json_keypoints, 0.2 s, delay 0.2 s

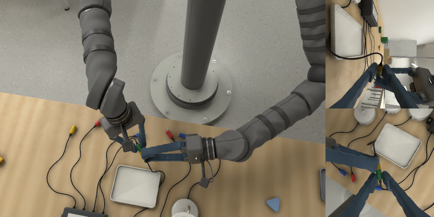R 629 175 89, 6 29 -96, 92 -38 -6, 12. L 636 219 92, 65 -74 -16, -3 -25 97, 12. Camera 735 370 893, -28 -24 -93, -61 79 -2
{"right": {"points": [621.9, 140.3, 203.6, 613.8, 181.4, 90.0, 643.5, 169.1, 88.0]}, "left": {"points": [557.5, 307.7, 112.2, 635.1, 214.8, 108.0, 636.2, 222.7, 76.9]}}

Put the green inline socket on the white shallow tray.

{"right": {"points": [621.8, 139.9, 203.4, 616.2, 179.8, 89.6, 640.9, 169.6, 88.0]}, "left": {"points": [556.8, 307.4, 112.2, 634.1, 211.6, 120.2, 636.2, 225.7, 64.8]}}
